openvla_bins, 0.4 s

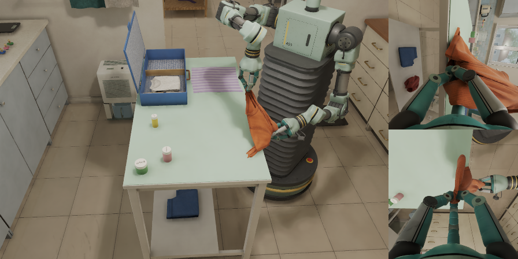R 235 -188 1367, -1 78 63, 89 30 -35, 1, tips 0 -5 147, 7 7 148, -8 6 149. L 346 39 1450, -89 46 -2, -11 -26 -96, 18, tips 0 -9 142, -17 -6 138, -11 20 144. Base. Camera 1855, -1 -75 -66

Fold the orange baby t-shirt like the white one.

127 119 135 128 128 128 88 128 128 128 128 128 128 128 128 128 117 123 132 129 141 138 97 128 128 128 128 128 128 128 128 128 128 128 128
